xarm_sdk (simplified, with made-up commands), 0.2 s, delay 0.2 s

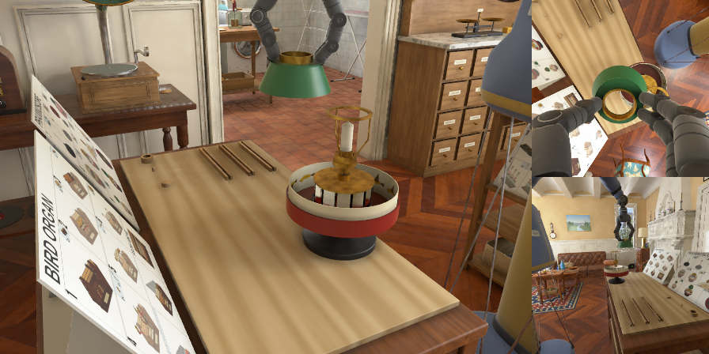R 761 11 373, 2 0 -100, -91 41 -2, 59, tips 0 -41 177, 15 40 178, -15 40 178. Camera 1069 731 493, -30 -86 -42, -94 33 0
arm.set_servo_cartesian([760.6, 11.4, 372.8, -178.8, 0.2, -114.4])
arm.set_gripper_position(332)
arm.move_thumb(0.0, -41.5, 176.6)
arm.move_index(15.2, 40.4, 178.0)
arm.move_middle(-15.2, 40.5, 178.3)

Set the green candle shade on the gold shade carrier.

arm.set_servo_cartesian([694.4, 65.7, 392.7, -179.5, 0.3, -114.3])
arm.set_gripper_position(248)
arm.move_thumb(0.0, -25.9, 172.9)
arm.move_index(15.2, 29.2, 175.9)
arm.move_middle(-15.2, 28.2, 176.2)
